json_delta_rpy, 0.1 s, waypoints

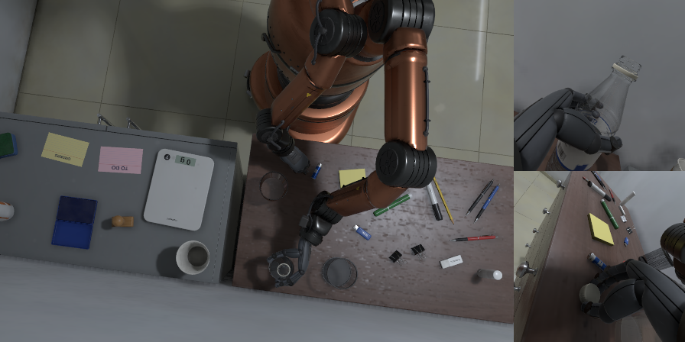R 341 256 833, 0 0 -100, -18 98 0, 23, tips 12 19 104, 20 56 106, 4 54 105, -8 34 49. L 581 455 939, 93 -30 -21, -30 -95 0, 49, tips 13 -10 105, 17 -76 107, 3 -66 105, -10 -71 102. Camera 577 363 2216, -9 -11 -99, -79 61 0

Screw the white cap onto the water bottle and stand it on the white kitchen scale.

{"right": {"position": {"x": -0.1, "y": 0.0, "z": 0.7}, "rotation": {"roll": 0.6, "pitch": 0.1, "yaw": 0.3}, "grip": 0.11, "thumb": {"thumb_x": 3.1, "thumb_y": 26.0, "thumb_z": -8.5}, "index": {"index_x": -2.2, "index_y": -14.4, "index_z": -5.0}, "middle": {"middle_x": 0.1, "middle_y": -10.7, "middle_z": -4.6}, "ring": {"ring_x": 0.0, "ring_y": 0.5, "ring_z": -0.9}}, "left": {"position": {"x": -0.1, "y": 0.5, "z": 0.8}, "rotation": {"roll": 0.4, "pitch": 0.4, "yaw": 0.0}, "grip": 0.40, "thumb": {"thumb_x": -0.1, "thumb_y": -18.3, "thumb_z": -2.1}, "index": {"index_x": 0.0, "index_y": 7.2, "index_z": 0.4}, "middle": {"middle_x": 1.0, "middle_y": 14.1, "middle_z": -3.8}, "ring": {"ring_x": 0.0, "ring_y": 4.5, "ring_z": -1.0}}}
